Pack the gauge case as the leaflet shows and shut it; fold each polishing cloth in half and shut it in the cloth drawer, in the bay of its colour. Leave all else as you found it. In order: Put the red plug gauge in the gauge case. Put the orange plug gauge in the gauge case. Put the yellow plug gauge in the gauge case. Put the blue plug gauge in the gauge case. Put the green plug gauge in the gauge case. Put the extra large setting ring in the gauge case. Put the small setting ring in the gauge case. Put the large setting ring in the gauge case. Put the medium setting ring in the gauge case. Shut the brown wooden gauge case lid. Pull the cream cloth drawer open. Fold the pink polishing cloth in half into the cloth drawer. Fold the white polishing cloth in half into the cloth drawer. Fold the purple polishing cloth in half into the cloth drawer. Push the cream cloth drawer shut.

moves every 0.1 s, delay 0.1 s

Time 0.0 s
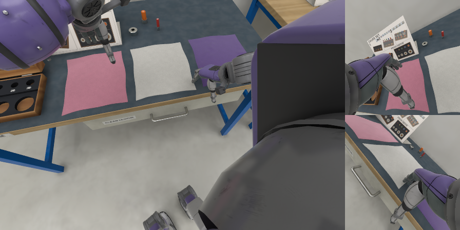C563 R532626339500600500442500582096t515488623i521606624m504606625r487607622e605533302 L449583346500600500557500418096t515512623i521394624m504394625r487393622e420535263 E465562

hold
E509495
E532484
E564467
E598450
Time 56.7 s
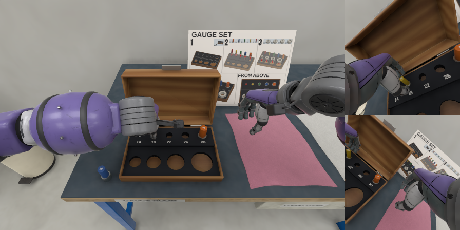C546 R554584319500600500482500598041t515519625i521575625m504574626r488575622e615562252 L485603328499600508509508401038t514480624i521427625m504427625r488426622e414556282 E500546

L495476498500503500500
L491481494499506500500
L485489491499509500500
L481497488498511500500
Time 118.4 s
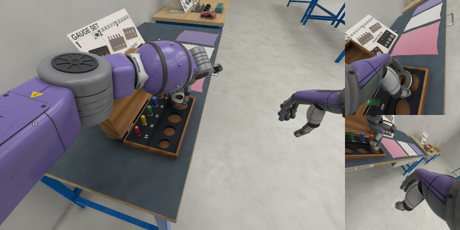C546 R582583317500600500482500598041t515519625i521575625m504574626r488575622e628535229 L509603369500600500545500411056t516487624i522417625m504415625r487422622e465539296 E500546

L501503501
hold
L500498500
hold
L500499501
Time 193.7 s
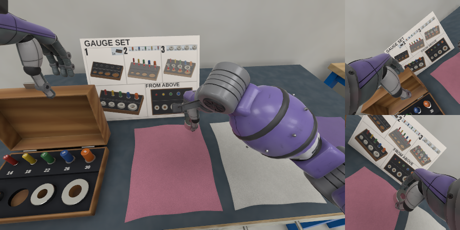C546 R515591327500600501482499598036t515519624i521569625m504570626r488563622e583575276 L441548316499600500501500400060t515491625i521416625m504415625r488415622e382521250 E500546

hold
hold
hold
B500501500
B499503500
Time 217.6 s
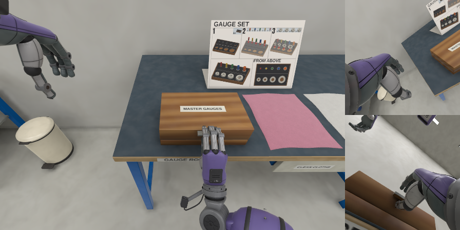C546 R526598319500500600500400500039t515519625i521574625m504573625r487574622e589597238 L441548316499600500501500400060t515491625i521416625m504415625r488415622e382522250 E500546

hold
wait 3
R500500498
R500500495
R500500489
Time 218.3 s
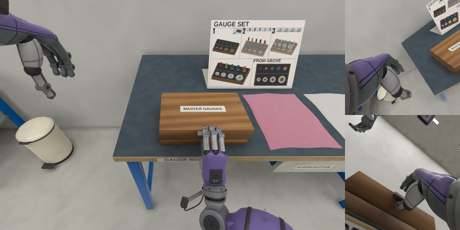C546 R526598318500500600500400500041t515519625i521574625m504574625r487575622e589597238 L441548316499600500501500400060t515491625i521416625m504415625r488415622e382522250 E500546

R500501481
R503502476
R510504475498500500500
R517507478496500500500
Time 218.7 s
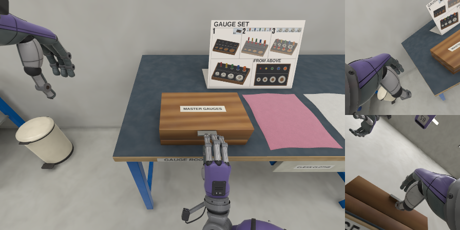C546 R527599310500501600500400501041t515519625i521574625m504574625r487575622e591597234 L441548316499600500501500400060t515491625i521416625m504415625r488415622e382522250 E500546

R524511484494500500500
R529513490492500500500
R532514493491500500500
R533514492492500500500
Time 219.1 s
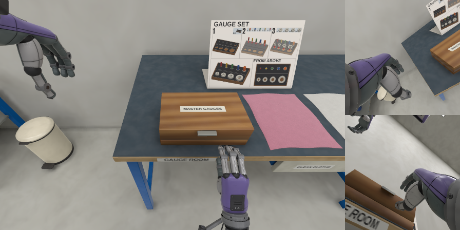C546 R538604303499511599500401511041t515519625i521574625m504574625r487575622e599592227 L441548316500600500501500400060t515491625i521416625m504415625r488415622e382522250 E500546

R533514492492500500500
R532513493491500500500
R533513493491500500500
R534514493492501500500
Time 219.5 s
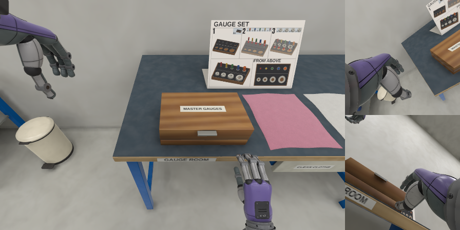C546 R552611300499524597500403524041t515519625i521574625m504574625r487575622e609583223 L441548316500600500501500400060t515491625i521416625m504415625r488415622e382522250 E500546

R533516493492501500500e515480498
R533516492491500500500
R532515493491500500500
R532514493491500500500
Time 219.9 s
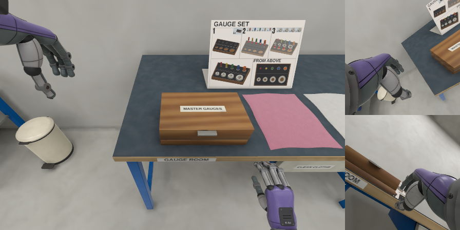C546 R567618297499536593500407536041t515519625i521574625m504574625r487575622e616573221 L441548316499600500501500400060t515491625i521416625m504415625r488415622e382522250 E500546

R528511494493500500500
R524509496494501500500
R517507497496501500500
R509504498497500500500
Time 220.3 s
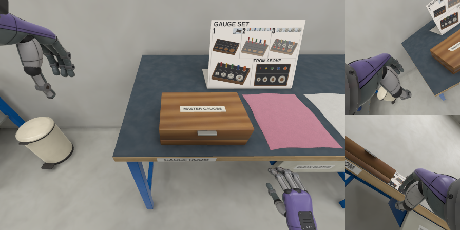C546 R579623295499546589500411546041t515519625i521574625m504574625r487575622e620566220 L441548316499600500501500400060t515491625i521416625m504415625r488415622e382521250 E500546

R503502499
hold
hold
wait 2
B499498500
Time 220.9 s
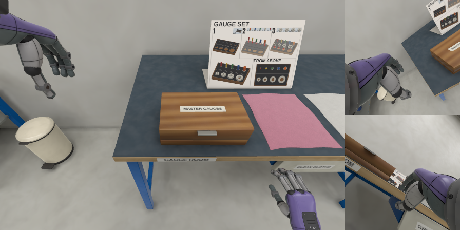C546 R580624294499547588500412547041t515519625i521574625m504574625r487575622e621564220 L441548316499600500501500400060t515491625i521416625m504415625r488415622e382521250 E500546

B499494500
B498491500
B497487500
B496484500
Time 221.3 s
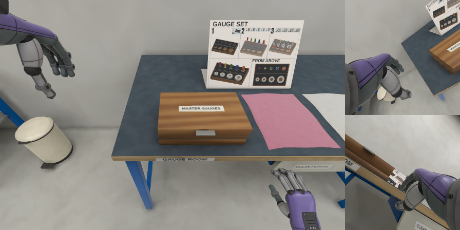C546 R580624294499547588500412547041t515519625i521574625m504574625r487575622e621564220 L441548316500600500501500400060t515491625i521416625m504415625r488415622e382521250 E500546

B496481500
B496479500
B495476500
B494474500
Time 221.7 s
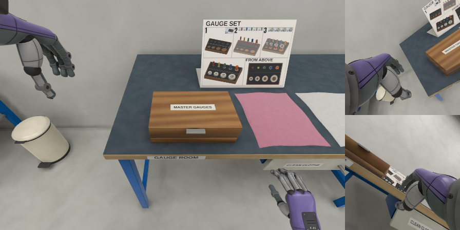C546 R580624294499547588500412547041t515519625i521574625m504574625r487575622e621564220 L441548316500600500501500400060t515491625i521416625m504415625r488415622e382521250 E500546

B493471500
B493468500
B493467500
B493465501
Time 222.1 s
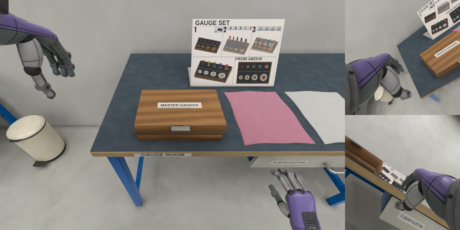C546 R580624294499547588500412547041t515519625i521574625m504574625r487575622e621564220 L441548316500600500501500400060t515491625i521416625m504415625r488415622e382522250 E500546

B492464501
B491463500
B491461500
B491461500
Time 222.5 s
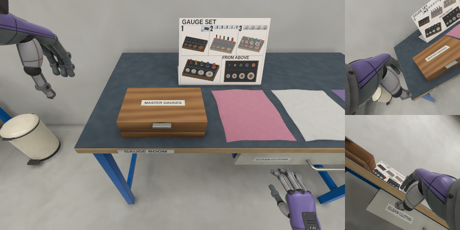C546 R580624294499547588500412547041t515519625i521574625m504574625r487575622e621564220 L441548316500600500501500400060t515491625i521416625m504415625r488415622e382521250 E500546

B492461500
B492461500
B491461500
B491461500
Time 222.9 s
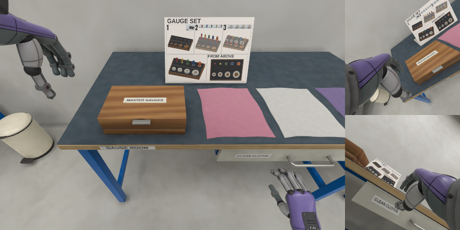C546 R580624294499547588500412547041t515519625i521574625m504574625r487575622e621564220 L441548316499600500501500400060t515491625i521416625m504415625r488415622e382521250 E500546

B491461500
B492462500
B492465500
B493466501
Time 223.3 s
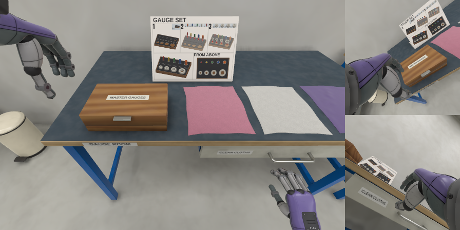C546 R580624294499547588500412547041t515519625i521574625m504574625r487575622e621564220 L441548316499600500501500400060t515491625i521416625m504415625r488415622e382522250 E500546

B493468501
B493470500
B494472500
B495475500
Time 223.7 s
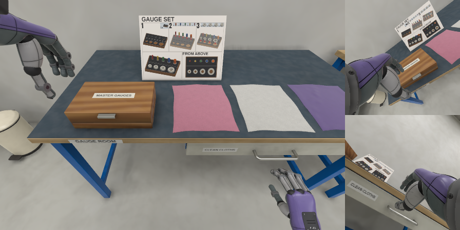C546 R580624294499547588500412547041t515519625i521574625m504574625r487575622e621564220 L441548316499600500501500400060t515491625i521416625m504415625r488415622e382521250 E500546

B495478500
B495481500
B496484500
B497486500
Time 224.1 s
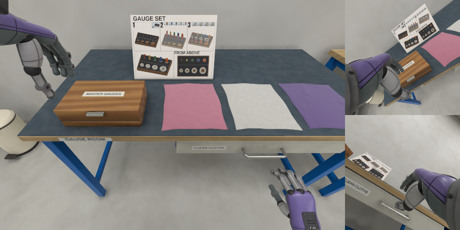C546 R580624294499547588500412547041t515519625i521574625m504574625r487575622e621564220 L441548316499600500501500400060t515491625i521416625m504415625r488415622e382521250 E500546

B498489500
B499493500
B499497500
hold
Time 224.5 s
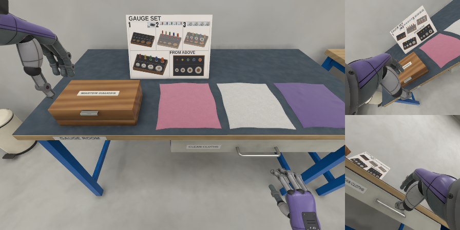C546 R580624294499547588500412547041t515519625i521574625m504574625r487575622e621564220 L441548316499600500501500400060t515491625i521416625m504415625r488415622e382521250 E500546

hold
hold
hold
E498500
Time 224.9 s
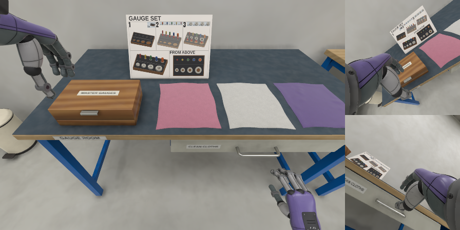C546 R580624294499547588500412547041t515519625i521574625m504574625r487575622e621564220 L441548316499600500501500400060t515491625i521416625m504415625r488415622e382521250 E500546

E481496
E455490
E431484
E424483
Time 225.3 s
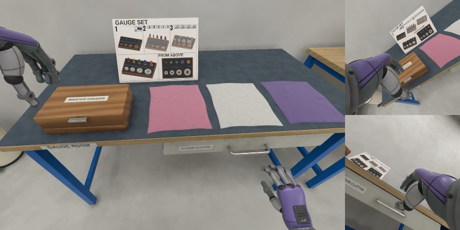C545 R572624302490547588495412547041t515519625i521574625m504574625r487575622e621565233 L432549309499600500512500401060t515491625i521416625m504415625r488415622e380522237 E494544

E442487
hold
hold
hold
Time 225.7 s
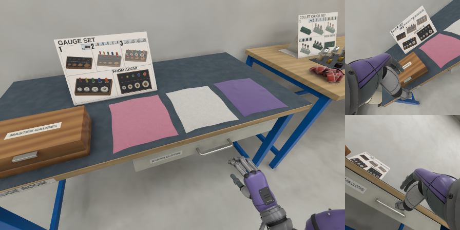C542 R552625316469547583484412544041t515519625i521574625m504574625r487575622e616566260 L415550290500600500535500406060t515491625i521416625m504415625r488415622e381523208 E480541

hold
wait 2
R500501502
R500503505
R500506511
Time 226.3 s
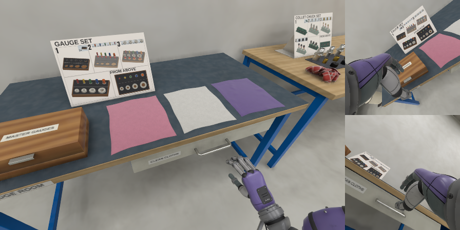C542 R552626317469547582484412544041t515519625i521574625m504574625r487575622e616566261 L414550289500600500535500406060t515491625i521416625m504415625r488415622e381523207 E480541

R500509515
R500511519
R500511521
R500511522
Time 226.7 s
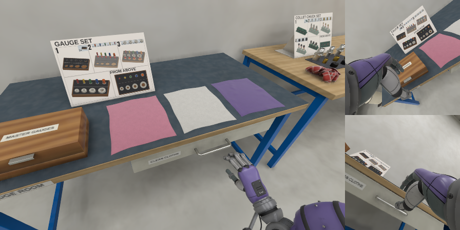C542 R551630324468547582484412544041t515519625i521574625m504574625r487575622e614570262 L414550289500600500535500406060t515491625i521416625m504415625r488415622e381523207 E480541

R500511523
R500511522
R500511522
R499511522
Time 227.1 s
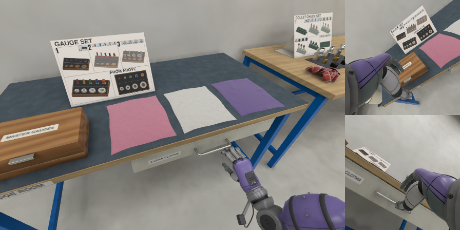C542 R551635334468547582484412544041t515519625i521574625m504574625r487575622e610574264 L414550289500600500535500406060t515491625i521416625m504415625r488415622e381523207 E480541

R497511521
R495511521
R494511520
R494510518
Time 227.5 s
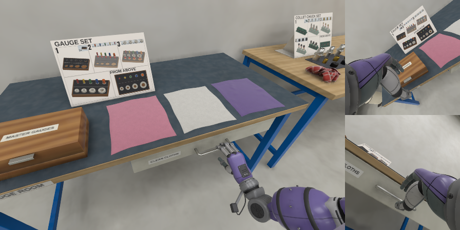C542 R550640343468547582484412544041t515519625i521574625m504574625r487575622e605580266 L414550289500600500535500406060t515491625i521416625m504415625r488415622e381523207 E480541

R494508516
R495506511
R497504507
hold
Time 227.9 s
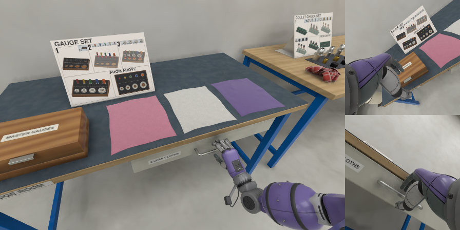C542 R547643349468547582484412544041t515519625i521574625m504574625r487575622e600584268 L414550289500600500535500406060t515491625i521416625m504415625r488415622e381523206 E480541

hold
hold
Rt500508500i500495500m500495500r500494500
hold
Rt500507500i500495500m500495500r500494500
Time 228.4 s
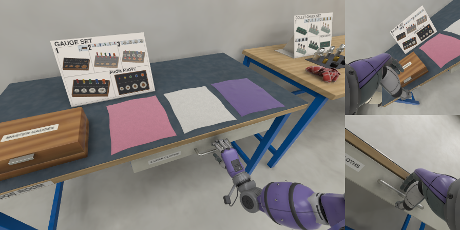C542 R547643349469547582484412544034t515523625i521572625m504572625r487572622e599584269 L414550289500600500535500406060t515491625i521416625m504415625r488415622e381523207 E480541

Rt500506500i500495500m500495500r500494500
Rt500505500i500495500m500495500r500494500
Rt500505500i500495500m500495500r500494500
Rt500506500i500495500m500495500r500494500
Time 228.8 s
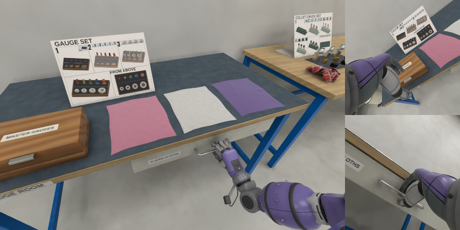C542 R547643349469547582484412544021t515530625i521566626m504566625r487564622e599584269 L414550289500600500535500406060t515491625i521416625m504415625r488415622e381523207 E480541

Rt500506500i500495500m500495500r500494500
Rt500506500i500494500m500495500r500494500
Rt500506500i500494500m500495500r500494499
Rt500501499i500494500m500495500r500499499
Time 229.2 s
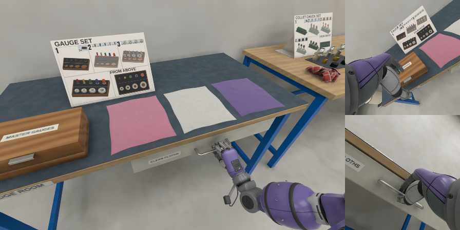C542 R547643349469547582484412544009t515536625i521559626m504559625r487558622e599584269 L414550289500600500535500406060t515491625i521416625m504415625r488415622e381523207 E480541

Ri500494500m500495500r500499499
Ri500494500m500495500
Rt500508498i500496498m500499499
Rt502521493i499489495m500497498r501497499
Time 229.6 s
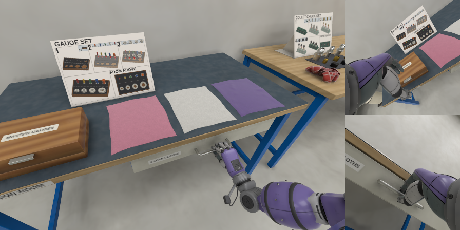C542 R547643349469547582484412544005t515535625i521555627m504555626r487557622e599584269 L414550289500600500535500406060t515491625i521416625m504415625r488415622e381523206 E480541

Rt503532486i499483491m500494496r501496498
Rt504534483i498481490m500491495r501495498
Rt504532484i497481491
R499497498501500500500i494484492
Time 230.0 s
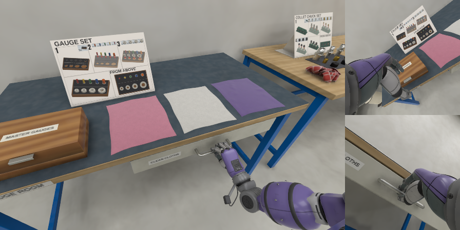C542 R547644349469548582484412545000t516541623i525551624m504551623r488555621e599585268 L414550289500600499535500406060t515491625i521416625m504415625r488415622e381523206 E480541

R500496499i496484492m500497498r500497499
hold
R501495499
R502495497
R503495492
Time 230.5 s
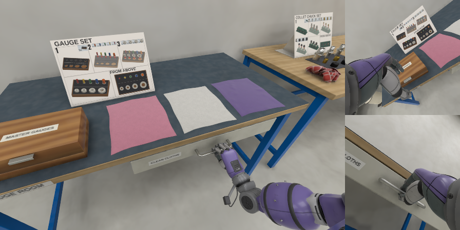C542 R547644349469547582483412544000t514542623i521551624m504551623r488554621e598585268 L414550289500600500535500406060t515491625i521416625m504415625r488415622e381523206 E480541

R505495487
R507495483
R508496481
R508496480
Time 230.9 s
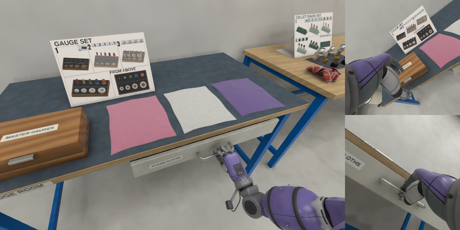C542 R549644345469548582483412545000t514542623i521551624m504551623r488554621e601584266 L414550289500600499535500406060t515491625i521416625m504415625r488415622e381523206 E480541

R508496479
R508496478
R508496478
R508496479
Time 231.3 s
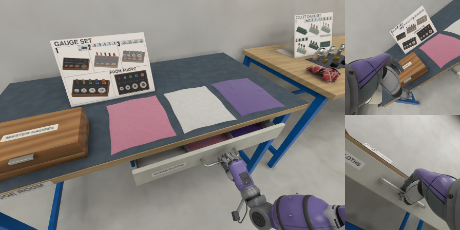C542 R552644336469547582483412544000t514542623i521551624m504551623r488554621e604582263 L414550289500600499535500406060t515491625i521416625m504415625r488415622e381523206 E480541

R508496479
R508496479
R508496478
R508496478
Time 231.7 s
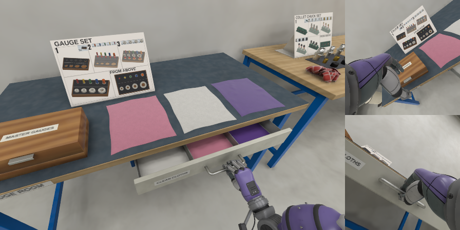C542 R555644328469547582483412544000t514542623i521551624m504551623r488554621e607580260 L414550289500600499535500406060t515491625i521416625m504415625r488415622e381523206 E480541

R508496478
R508496478
R507496478
R507496479
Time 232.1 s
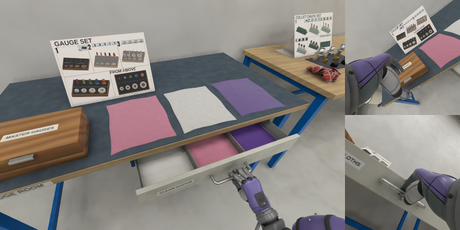C542 R558644319469547582483412544000t514542623i521551624m504551623r488554621e609579257 L414550289500600499535500406060t515491625i521416625m504415625r488415622e381523206 E480541

R507496479
R508497478
R508497477
R507497478
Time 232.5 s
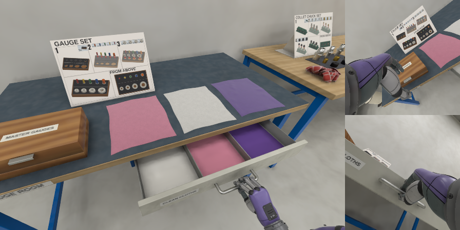C542 R561644311469547582483412544000t514542623i521551624m504551623r488554621e611577254 L414550289500600499535500406060t515491625i521416625m504415625r488415622e381523206 E480541

R507497478
R507497479
R506497481
R505497485
